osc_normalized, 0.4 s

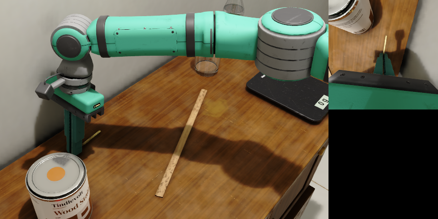R 336 -760 874, 17 1 -99, 5 -100 0, 4. Camera 657 -231 1537, -57 -47 -67, -66 75 3

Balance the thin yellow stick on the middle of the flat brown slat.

[-0.007, 0.005, 0.076, 0.000, 0.000, 0.000, 1.00]
